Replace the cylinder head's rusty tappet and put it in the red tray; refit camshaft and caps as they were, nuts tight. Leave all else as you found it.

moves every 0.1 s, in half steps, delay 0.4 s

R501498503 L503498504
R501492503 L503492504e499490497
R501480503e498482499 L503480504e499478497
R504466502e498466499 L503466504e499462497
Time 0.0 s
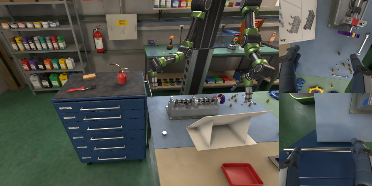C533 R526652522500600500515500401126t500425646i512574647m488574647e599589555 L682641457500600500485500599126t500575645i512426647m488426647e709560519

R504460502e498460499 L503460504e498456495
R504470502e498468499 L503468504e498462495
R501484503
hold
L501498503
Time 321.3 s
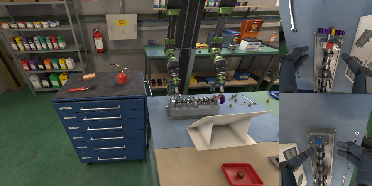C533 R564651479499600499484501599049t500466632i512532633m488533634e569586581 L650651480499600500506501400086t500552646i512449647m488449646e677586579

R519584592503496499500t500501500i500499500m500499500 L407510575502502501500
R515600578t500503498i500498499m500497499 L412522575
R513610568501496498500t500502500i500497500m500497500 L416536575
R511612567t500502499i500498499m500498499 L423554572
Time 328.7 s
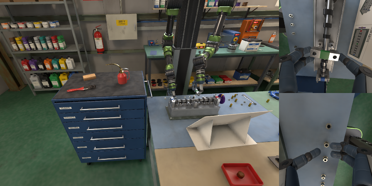C533 R573690524500600500478500597021t500480629i512519631m488519631e569581610 L609643474500600500505500400062t500540642i512458644m488464641e660581560

L499526497503492499500
L499540497504488497500
L498544499505488498500
L498536499504490497500
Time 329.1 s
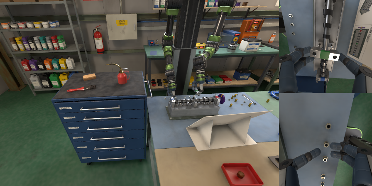C533 R573690525500600500478500597021t500480629i512519631m488519631e569581610 L609643474500600500505500400062t500540642i512458644m488464641e660581560

L500528500
L501526503
L501528503
L501532503
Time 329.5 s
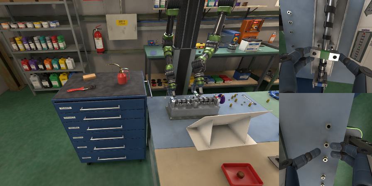C533 R573690525500600500478500597021t500480629i512519631m488519631e569581610 L608650473501600503511502401062t500540642i512458644m488464641e658579558

L502534501
L501532503
L502528501
L501520503
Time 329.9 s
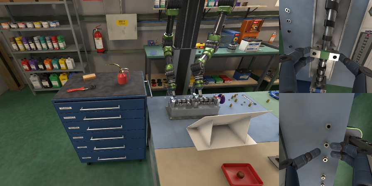C533 R573690525500600500478500597021t500480629i512519631m488519631e569581610 L608655473502600503513503401062t500540642i512458644m488464641e656578556

hold
L503504504t500496500m500501500
hold
hold
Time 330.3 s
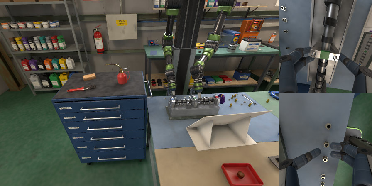C533 R573690525500600500478500597021t500480629i512519631m488519631e569581610 L608661473502600503513503401062t500539641i512457644m488464641e655577554

L502498501
hold
hold
hold
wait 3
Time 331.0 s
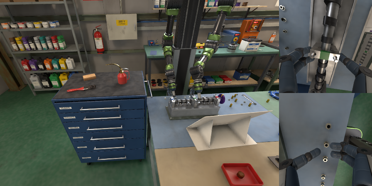C533 R573690524500600500478500597021t500480629i512519631m488519631e569581610 L608661473502600503513503401061t500540642i512458644m488465641e655577554

hold
Lt500497500i500506500
Lt500499500i500502500
Lt500501501i500499501m500499501
Lt500502504i500498503m500498504
Lt500504504i500497503m500496506
Lt500505503i500496502m500494505
Lt500508501i500494500m500489502
Lt500507500m500490501
Lt500506500m500492500
Lm500495500
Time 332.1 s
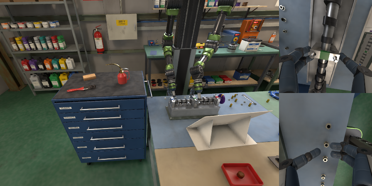C533 R573690525500600500478500597021t500480629i512519631m488519631e569581610 L608661473502600503513503401067t500542645i512455646m488462645e655577554

L501496503
L501488503
L503474504
L503454506
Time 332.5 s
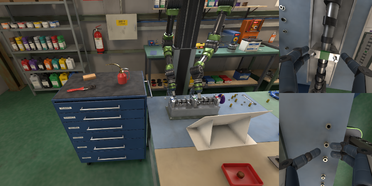C533 R573690525500600500478500597021t500480629i512519631m488519631e569581610 L608661473502600503513503401084t500551646i512449646m488451647e655577554

L506440514499498502500t500496499i500506500m500504499
L515448544499496502500t500489494i500513493m500511494
L524466579499494502500t500489493i500513492m500511493
L533488604498494499500t500487486i500514485m500513486
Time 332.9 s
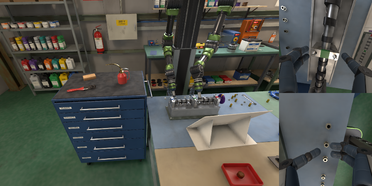C533 R573690525500600500478500597021t500480629i512519631m488519631e569581610 L608659473502600503513503401086t500552646i512449646m488450647e655578554

L534498614498494499500t500488488i500511489m500512488
L536510615498496499500t500488491i500511493m500511491
L532522613499494502500t500489496i500510497m500510496
L530542605t500490499i500506499m500506499
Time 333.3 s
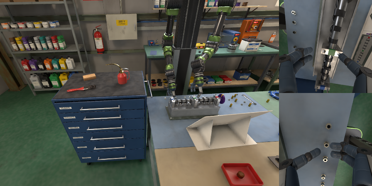C533 R573690524500600500478500597021t500480629i512519631m488519631e569581610 L610651481501600502516502401063t500541640i512462640m488461641e660581562

L527562594499496502500t500494500i500505500m500505500
L521582579t500495500i500505500m500505500
L518594569500498500500t500497500m500505500
L515600560500498500500t500497498i500501499m500502499
